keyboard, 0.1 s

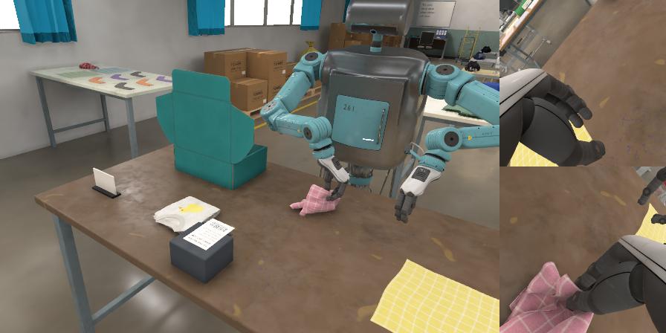R 274 530 951, -16 98 12, 81 20 -56, 0, tips 15 40 126, 20 53 126, 4 49 126. L 445 492 791, 0 100 0, 72 0 70, 31, tips 16 -24 124, 21 -70 125, 4 -69 125. Base. Camera 1395, 1 42 91, 100 -3 0

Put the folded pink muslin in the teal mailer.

R> d7 f6 s5 j1
